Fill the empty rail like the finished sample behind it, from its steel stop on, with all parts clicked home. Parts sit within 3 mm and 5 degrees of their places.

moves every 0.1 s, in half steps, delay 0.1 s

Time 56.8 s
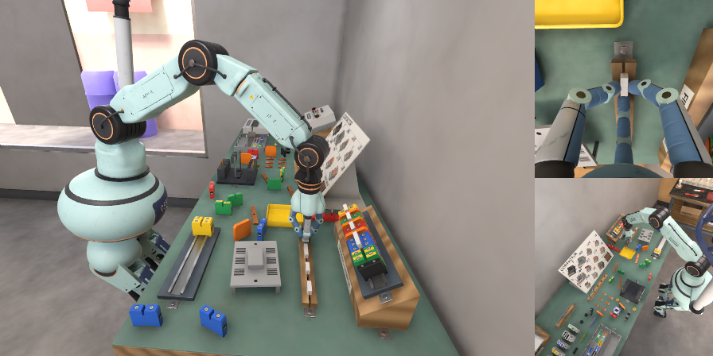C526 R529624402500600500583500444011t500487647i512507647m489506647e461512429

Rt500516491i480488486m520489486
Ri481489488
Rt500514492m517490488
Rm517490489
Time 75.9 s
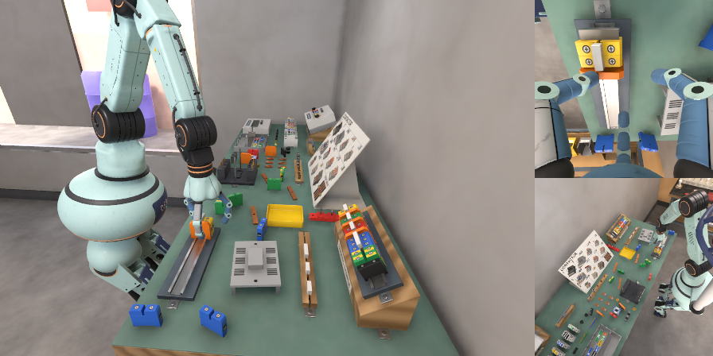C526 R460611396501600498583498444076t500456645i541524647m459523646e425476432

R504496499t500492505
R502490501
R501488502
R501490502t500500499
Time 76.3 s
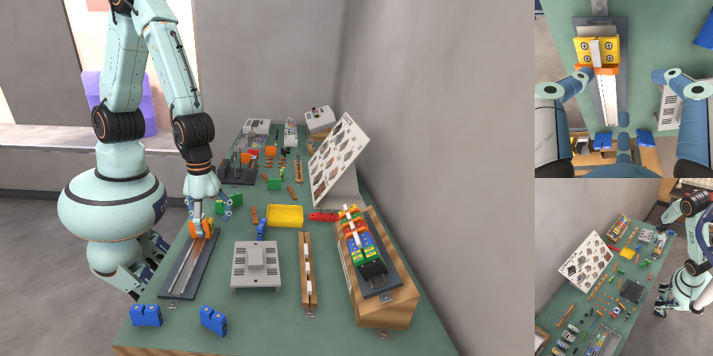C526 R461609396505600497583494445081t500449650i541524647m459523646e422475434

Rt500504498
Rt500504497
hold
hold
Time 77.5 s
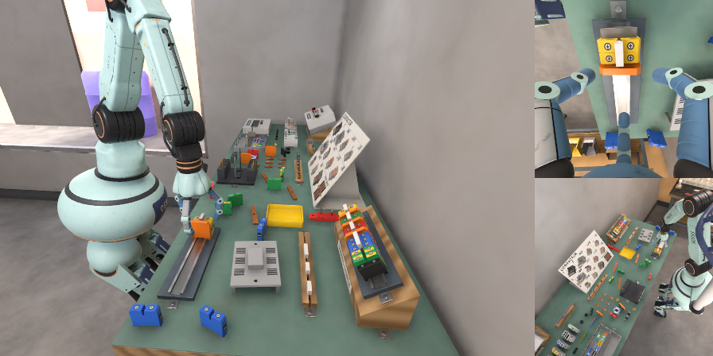C526 R453609396501600499582499443082t500451647i543525647m458525646e421474434

R496528499501500502500
R498530499
R500526500
R500518500
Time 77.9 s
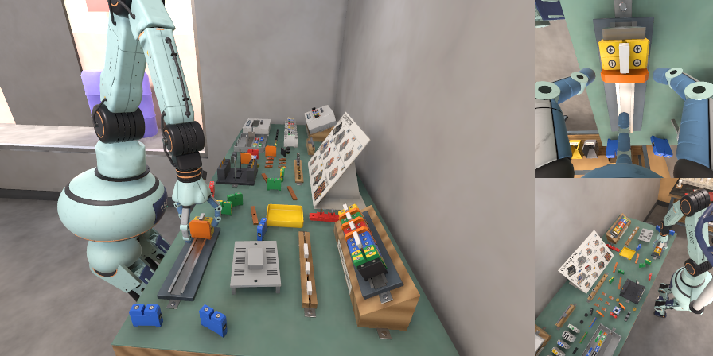C526 R453615396500600500582500443083t500451647i543525647m458525646e424477430

R500510500
hold
hold
Rt500506500i495497500m505497500
Rt500502500i498499500m502499500
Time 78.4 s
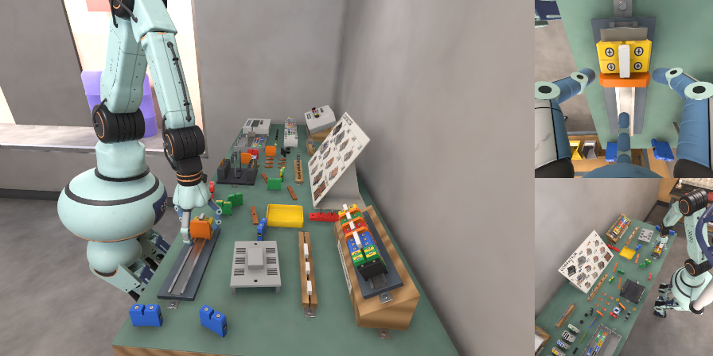C526 R453616396500600500582500443081t500452647i542524647m458525646e425477430

Rt500506500i492496499m508495500
Rt500505500i496497500m504497500
Ri496497500m504497500
Rt500505500i496497500m504498500
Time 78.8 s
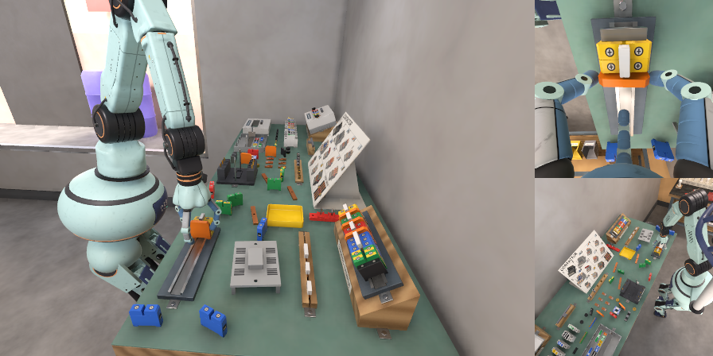C526 R453616396500600500582500443068t500458647i537521647m464521646e425477430

Rt500502500
Rt500507498i490494498m509495498
Rt500512497i484491496m514492496
Rt500514497i484489495m514491496
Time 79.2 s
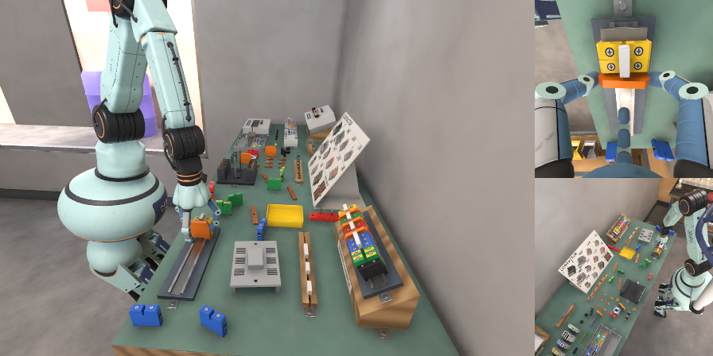C526 R453616396500600500582500443061t500460646i534521647m469518646e425477430

Rt500515496i484486494m512493496
Rt500515497i485485495m507496498
Rt500511498i490486497m500500501
Rt500508499i493488498m495503503
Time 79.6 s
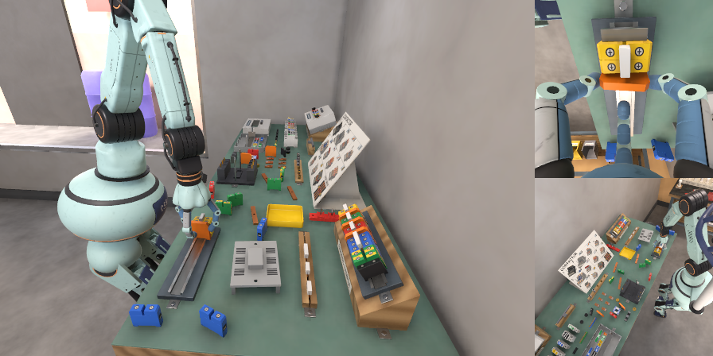C526 R453616396500600500582500443049t500462646i531522646m483510642e425477430

Rt500506499i496489498m492505503
Rt500505500i498491499m491505503
R504494501501490498500t500504499i498493499m493504502
R505488504501482498500i498494499m495503501
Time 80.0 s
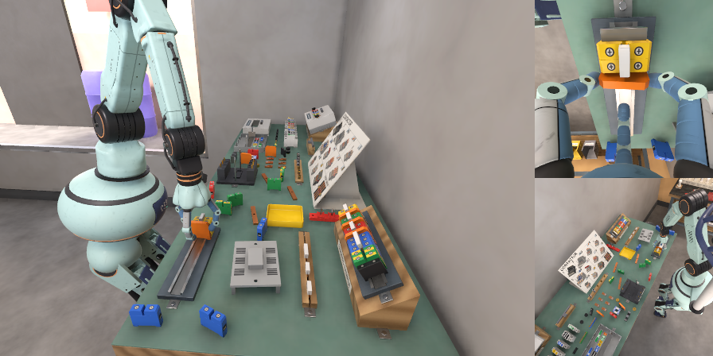C526 R453616396500600500584500445058t500460647i534521647m474515645e425477430

R503494505501486498500t500504499i497495499m496502500
R500506506t500506499i495494499m499500500
R500512506498500501500t500509498i490491497m505497498
R500512506493500502500t500514497i484487495m512493497
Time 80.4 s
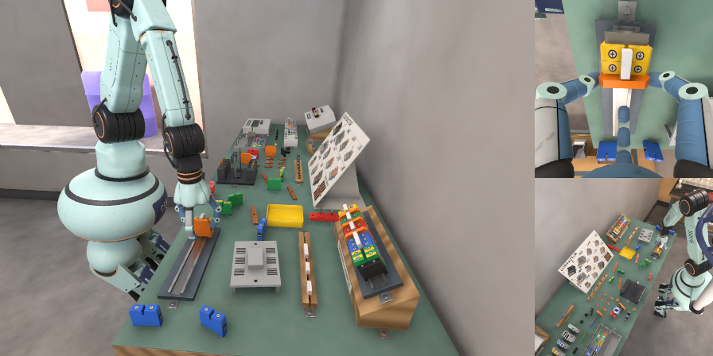C526 R453616398501600500587499450059t500460647i534521647m471516645e425477430

Rt500516496i483485494m513493496
Rt500514496i486485495m508496497
Rt500511498i493486497m499501500
Rt500508498i496487498m494504502
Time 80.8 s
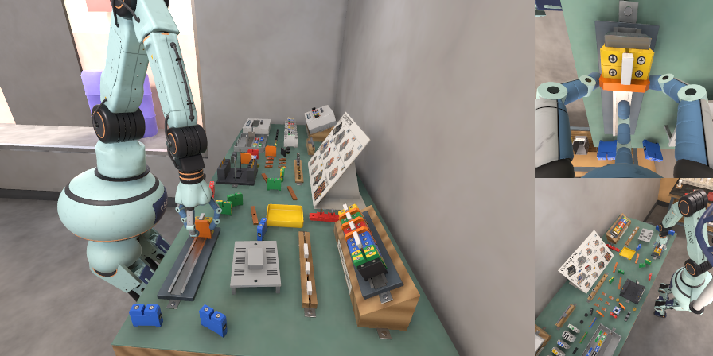C526 R453617398500600497587498451049t500462646i531523646m482510642e425477431

Rt500505499i498491499m494503502
R502504501t500502500i499497500m501500500
Rt500499500i500501500m504498498
Rt500498500i502502500m502499499
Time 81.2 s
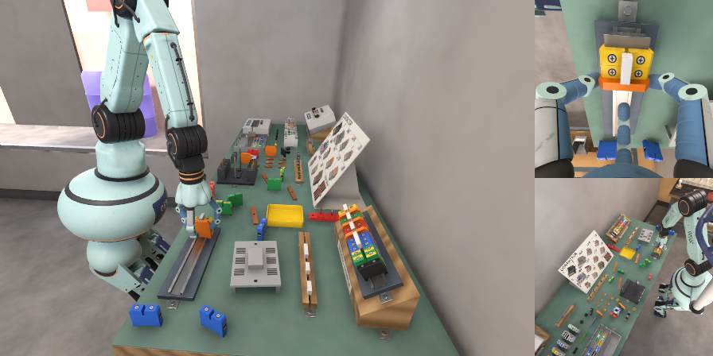C526 R453617398500600497587498451053t500460647i532523646m479512643e426477431

R500502500t500496500i504503500m498501499
Rt500490500i510503500m483509503
Ri509501500m482510503
Rt500497500i505499500m484509503
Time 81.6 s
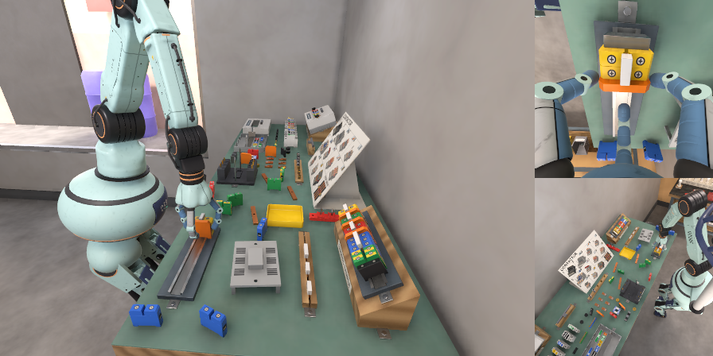C526 R453617398500600497587498451066t500454647i538525646m473516644e426477431

Rm491505502
Rm495503501
hold
R500498500i500499500
R500492500
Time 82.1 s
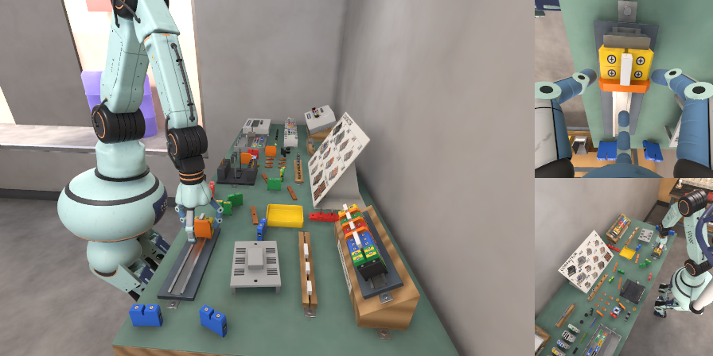C526 R453617398500600497587498451078t500453647i541524646m460523646e426477431

R501480498499502498500
R502470499499504496500
R511464497500506494500
R520468495498506493500
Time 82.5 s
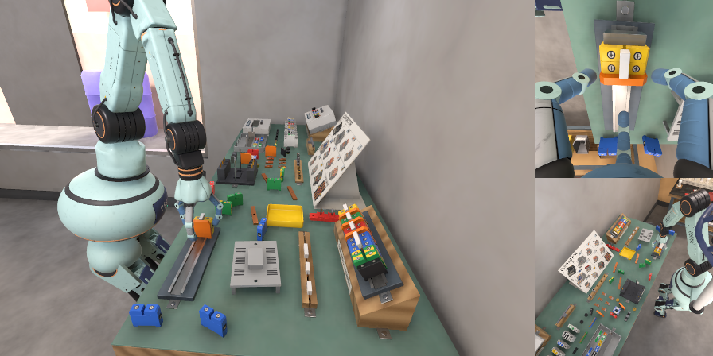C526 R454612398503600497586496449078t500453647i541524646m460523646e421474434

R531480494498506493500
R535492493499506496500
R524504494
R511512497
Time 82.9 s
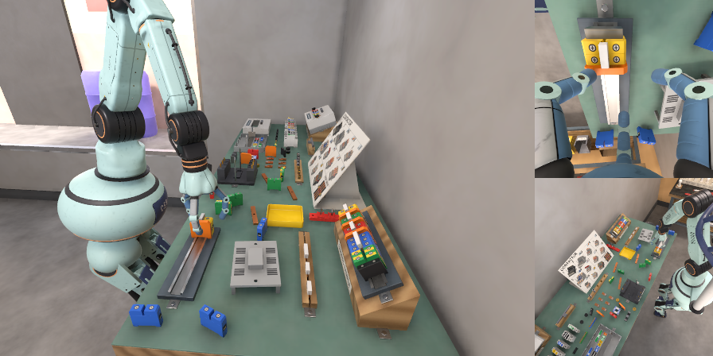C526 R460609396506600495583492445078t500453647i541524646m460523646e422474435

R504518501501500498500
R502524501
R502532501
R504538501
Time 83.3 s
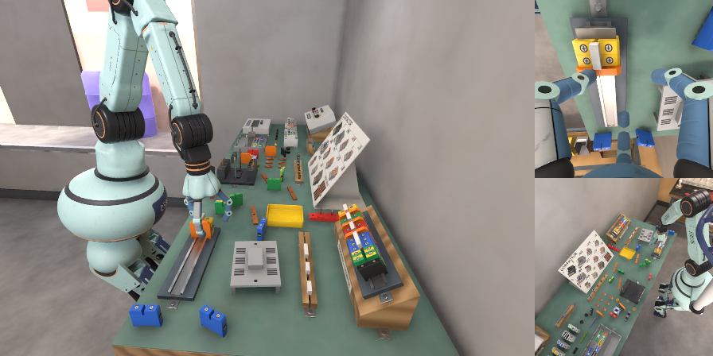C526 R461610396505600497583494445078t500454645i541524646m460523646e424476433

R504538499
Rt500497504
hold
Rt500496505
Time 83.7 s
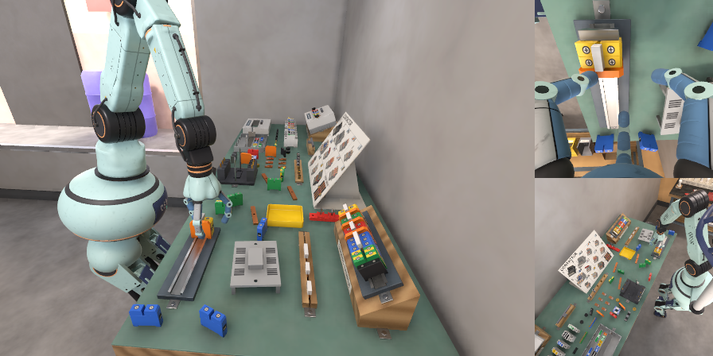C526 R460611396502600498583498444076t500456644i541524646m460523646e425476432

R506530500t500490505i504502500m495503500
R506510500t500487505i505503500m494503500
R506492502t500485504
R504484507493496490500t500486502
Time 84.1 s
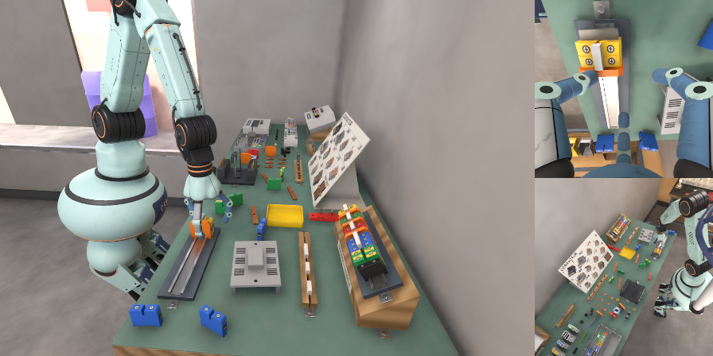C526 R461610396503600498583497444084t500452648i544526646m456525646e423475434

R503480519494494492500t500491500
R511472541497486497500t500502498
R518470561499478502500t500506498
R523478581501472502500
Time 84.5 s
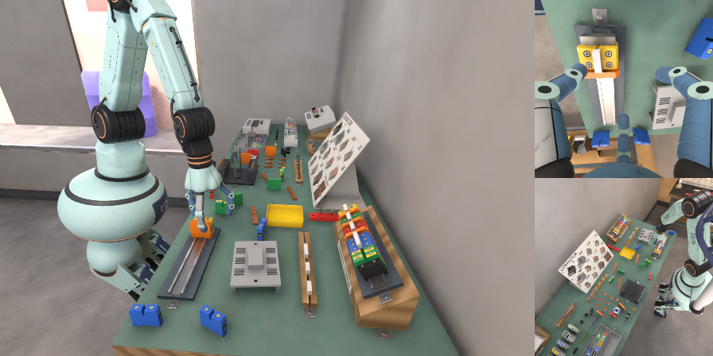C526 R463605402506600496587493451093t500442648i546526646m454526646e419472440

R523490594501468504500
R525498596501466504500
R525502596503468505500
R525504596503468505500
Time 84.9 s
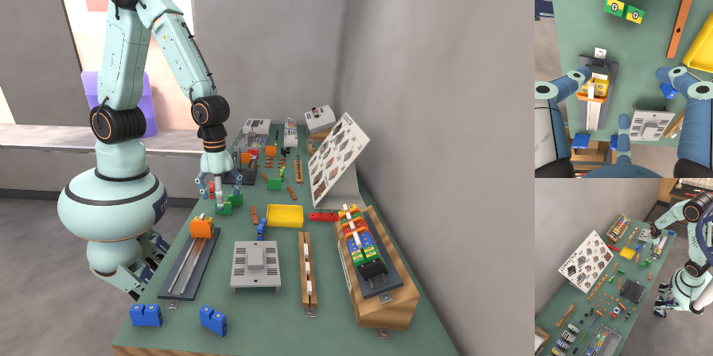C526 R468603422503600497596496473090t500447647i546526646m454526646e418471448

R527508597503468503500
R523522588503470503500
R521532574503474503500
R514528546503484503500
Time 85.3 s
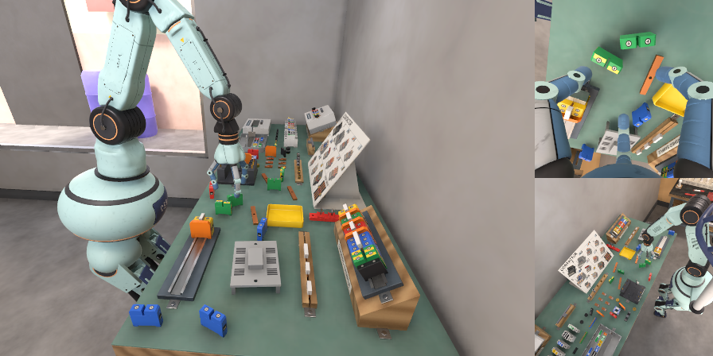C526 R473606442501600499600499495090t500447647i546527646m454526646e424473452

R506520523502492501500
R502510509
hold
hold
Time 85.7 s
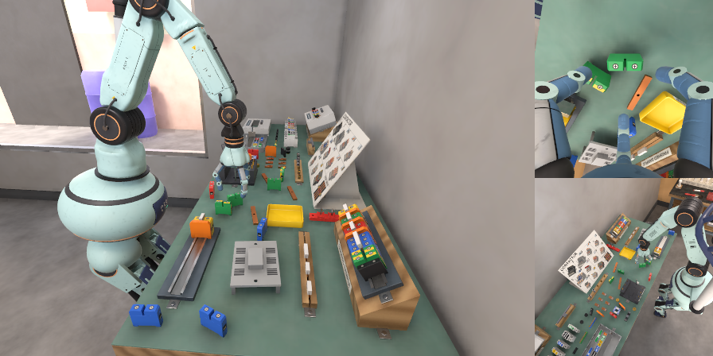C526 R475610447500600499600500501090t500447647i546527646m454526646e426474453

hold
R500518500502500501500t500511500i489494500m511494500
R501536502
R501546502t500511500i489494500m511494500
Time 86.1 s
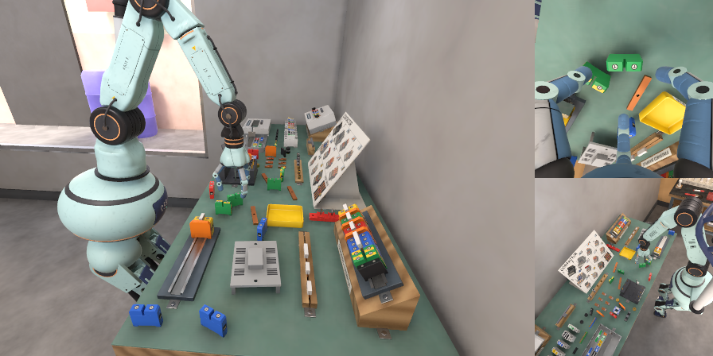C526 R474612447500600500600500501081t500451647i542524646m458524647e430476453

R501546502t500504500i498499500m502499500
R500536500t500505499i494497499m506497499
R500522500t500505500i496498500m504498500
R500510500t500505500
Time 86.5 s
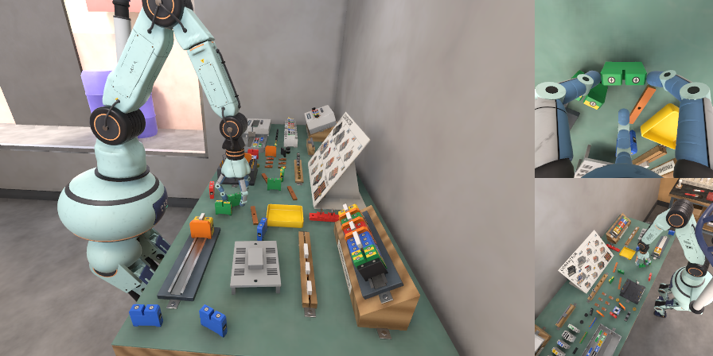C526 R475621447500600500600500501064t500460647i534520646m466520646e436480452

Rt500502500i498498500m502499500
Rt500507498i492494498m507496498
Rt500512497i485490496m513492496
Rt500513496i484489495m514492495
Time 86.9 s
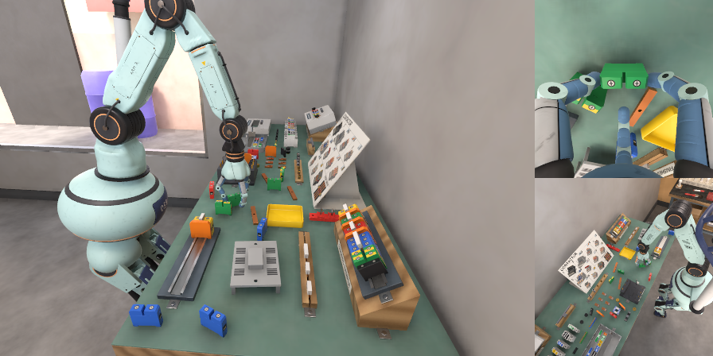C526 R475621447500600500600500501057t500462647i532520646m471517645e436480452

R500498500t500515496i484487494m512493496
R500492500t500516496i486484495
R498482499t500513497i490484496m501499500
R498458499t500509498i495485497m496502502
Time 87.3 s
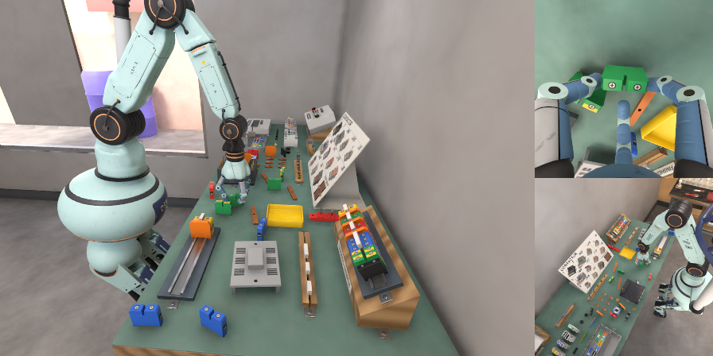C526 R475620447500600500600500501044t500464646i528523646m484509641e435479452

R497434495t500507498i497487498m493504503
R493418481500504500500t500506499i499489499m492505503
R484416462502510501500t500505499i499491499m493504502
R474422437502518501500m495503502
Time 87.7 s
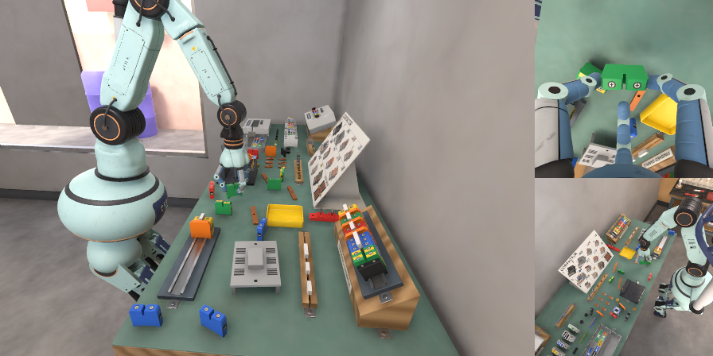C526 R474606445500600501600500499052t500462647i532521647m478513644e420471452

R466436415502524501500t500509498i492490497m501500500
R461460404501528502500t500512497i486487495m507496498
R460482399499530502500t500515496i482485494m511494496
R460496397499530502500
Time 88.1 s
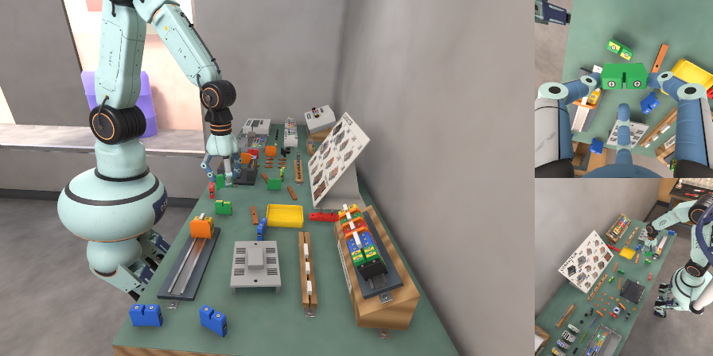C526 R466594426500600502598500481051t500463647i532520646m479512644e411468449

R460502399499528502500t500512497i489486495m502499499
R460504399499528502500t500509498i495487497m495503502
R461506402499528502500t500507498i498488498m492504503
R467520418499522502500t500506499i499490499m492505503
